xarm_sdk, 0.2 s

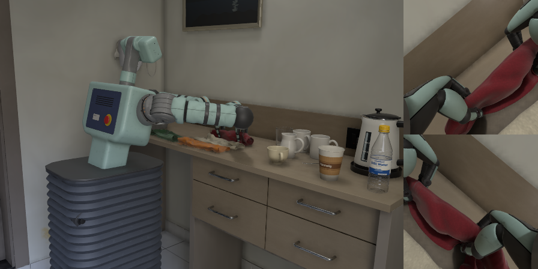R 637 -177 855, 7 15 -99, 100 0 7, 1, tips 11 25 105, 15 38 104, 3 39 106. L 639 -44 858, 7 -15 -99, -100 0 -7, 2, tips 13 -24 105, 21 -39 104, 2 -38 105. Base. Camera -809 -1398 1259, 68 71 -20, 72 -69 2
right.set_servo_cartesian([636.9, -176.8, 855.1, 175.9, -8.8, 90.5])
right.set_gripper_position(6)
right.move_thumb(10.8, 25.4, 104.7)
right.move_index(14.9, 38.0, 103.8)
right.move_middle(3.2, 39.1, 105.8)
left.set_servo_cartesian([639.1, -43.6, 858.0, -175.9, -8.9, -90.8])
left.set_gripper_position(19)
left.move_thumb(13.1, -24.2, 105.2)
left.move_index(21.4, -38.8, 104.5)
left.move_middle(2.4, -38.5, 105.5)
base.move(0.0, 0.0, 0.0)

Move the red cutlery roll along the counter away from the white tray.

right.set_servo_cartesian([637.3, -176.7, 854.9, 175.9, -8.7, 90.5])
right.set_gripper_position(360)
right.move_thumb(12.8, 6.9, 105.2)
right.move_index(17.0, 65.7, 107.4)
right.move_middle(2.7, 69.4, 107.3)
left.set_servo_cartesian([639.0, -43.6, 855.8, -176.0, -8.9, -90.9])
left.set_gripper_position(350)
left.move_thumb(13.0, -7.8, 104.7)
left.move_index(19.2, -68.1, 106.6)
left.move_middle(2.4, -68.8, 107.0)
base.move(0.0, -0.1, 0.0)
